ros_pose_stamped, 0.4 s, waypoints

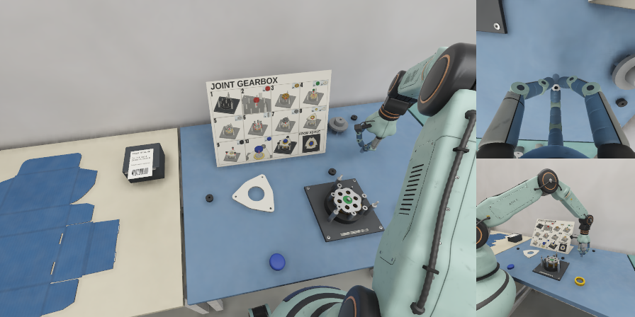R 484 -354 65, 0 1 -100, 91 -42 0, 9, tips 0 -11 146, 11 7 146, -11 6 146. Base. Camera 43 196 700, 59 -11 -80, -18 -98 0
pose: {position: {x: 0.4843, y: -0.3545, z: 0.0650}, orientation: {x: -0.842, y: -0.540, z: -0.003, w: 0.001}}
gripper: {position: 0.0087}
thumb: {thumb_x: 0.0000, thumb_y: -0.0112, thumb_z: 0.1461}
index: {index_x: 0.0108, index_y: 0.0067, index_z: 0.1460}
middle: {middle_x: -0.0114, middle_y: 0.0064, middle_z: 0.1460}
base: {forward: 0.0000, left: 0.0000, turn_left: 0.000}

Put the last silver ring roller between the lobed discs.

pose: {position: {x: 0.3645, y: -0.2487, z: 0.1085}, orientation: {x: -0.900, y: -0.436, z: -0.002, w: 0.004}}
gripper: {position: 0.0000}
thumb: {thumb_x: 0.0000, thumb_y: -0.0036, thumb_z: 0.1415}
index: {index_x: 0.0011, index_y: 0.0002, index_z: 0.1402}
middle: {middle_x: -0.0016, middle_y: 0.0013, middle_z: 0.1410}
base: {forward: 0.0000, left: -0.0001, turn_left: 0.000}
